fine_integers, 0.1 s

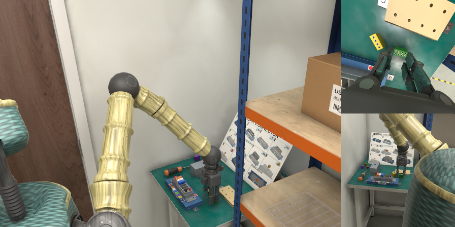R 493 -620 39, 1 0 -100, -93 -37 -1, 31. Camera -611 -378 1009, 90 -6 -43, -10 -99 -6
49303,-62042,3936,-25968,17556,-87,3127

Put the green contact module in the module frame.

49290,-61995,4682,-25968,17578,-85,10
